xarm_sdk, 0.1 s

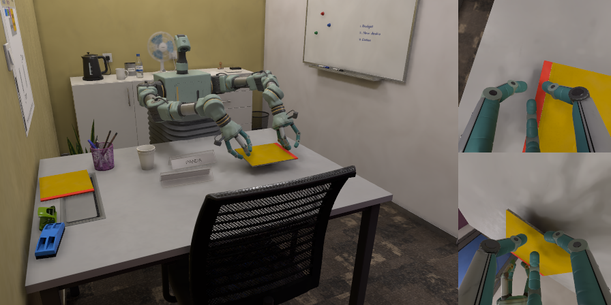R 724 -43 79, 32 47 -82, -94 29 -21, 33, tips 0 -23 146, 25 12 148, -20 11 147. L 763 163 80, 50 6 -86, 51 -82 24, 31, tips 0 23 147, 20 -11 147, -17 -17 147. Base. Camera 1904 -842 625, -80 49 -36, 52 85 0
right.set_servo_cartesian([723.7, -42.6, 79.4, -166.0, 32.0, -99.5])
right.set_gripper_position(197)
right.move_thumb(0.0, -22.8, 146.5)
right.move_index(24.6, 12.5, 148.5)
right.move_middle(-20.1, 11.5, 147.1)
left.set_servo_cartesian([762.9, 163.2, 79.6, 164.3, -26.2, 39.1])
left.set_gripper_position(183)
left.move_thumb(0.0, 22.8, 146.8)
left.move_index(19.7, -11.5, 146.5)
left.move_middle(-17.5, -16.7, 146.7)
base.move(0.0, 0.0, 0.0)

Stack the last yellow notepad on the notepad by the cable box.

right.set_servo_cartesian([707.8, -12.2, 111.1, -166.1, 32.7, -101.3])
right.set_gripper_position(105)
right.move_thumb(0.0, -22.7, 146.7)
right.move_index(11.0, 12.4, 144.0)
right.move_middle(-20.3, 11.7, 147.2)
left.set_servo_cartesian([753.3, 185.1, 109.7, 163.7, -25.7, 37.6])
left.set_gripper_position(189)
left.move_thumb(0.0, 23.0, 146.8)
left.move_index(19.9, -11.7, 146.7)
left.move_middle(-24.5, -8.3, 146.7)
base.move(0.0, -0.1, 0.0)
